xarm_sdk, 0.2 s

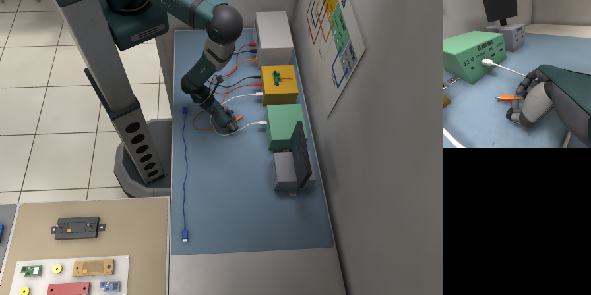R 253 -333 -2, 65 -17 -74, -33 -94 -7, 6, tips 17 31 106, 19 62 107, 6 43 74. Base. Camera -171 -873 1076, 26 39 -88, 85 -53 1
arm.set_servo_cartesian([253.3, -333.4, -2.1, -174.8, -41.9, -22.5])
arm.set_gripper_position(58)
arm.move_thumb(17.5, 30.8, 106.4)
arm.move_index(18.6, 61.6, 107.1)
arm.move_middle(6.2, 43.1, 74.3)
base.move(0.0, 0.0, 0.0)

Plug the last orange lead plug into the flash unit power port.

arm.set_servo_cartesian([252.7, -332.2, -3.7, -174.4, -41.8, -22.9])
arm.set_gripper_position(56)
arm.move_thumb(17.5, 33.2, 106.4)
arm.move_index(17.6, 60.6, 108.1)
arm.move_middle(5.8, 44.1, 74.3)
base.move(0.1, 0.0, 0.0)
